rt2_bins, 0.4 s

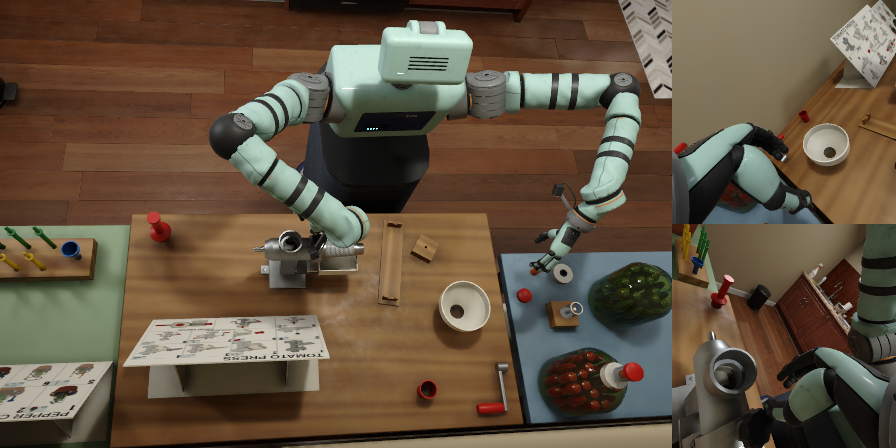R 385 -237 1001, 0 0 -100, -89 -46 0, 28, tips 15 24 103, 18 64 105, 4 64 106. L 501 297 1030, -10 -23 -97, -92 39 0, 52, tips 13 -7 104, 17 -72 105, 4 -71 105. Base. Camera 859 -369 2173, -37 15 -92, 11 99 12

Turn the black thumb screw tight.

0 137 139 128 128 128 128 142 126 122 129 128 128 128 128 128 128 128 128 128 128 128 128 89 128 128 128 128 128 128 128 128 128 128 128 128
